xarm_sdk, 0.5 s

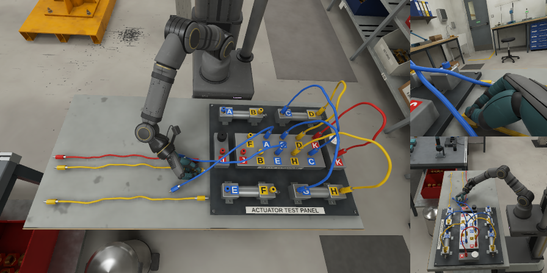R 570 -65 838, -2 84 -54, 100 3 0, 0, tips 19 36 103, 14 42 103, 5 37 57. Base. Camera 755 -71 1482, -45 4 -89, -2 100 5
arm.set_servo_cartesian([569.9, -65.3, 838.4, 179.7, -57.1, 91.9])
arm.set_gripper_position(0)
arm.move_thumb(18.6, 35.6, 102.5)
arm.move_index(14.4, 42.4, 103.4)
arm.move_middle(5.3, 36.7, 57.3)
base.move(0.0, 0.0, 0.0)

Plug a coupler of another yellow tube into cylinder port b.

arm.set_servo_cartesian([579.0, -79.5, 849.6, 180.0, -57.1, 91.6])
arm.set_gripper_position(118)
arm.move_thumb(13.0, 21.8, 104.7)
arm.move_index(13.1, 56.6, 105.4)
arm.move_middle(5.3, 35.8, 60.7)
base.move(0.0, 0.2, 0.0)
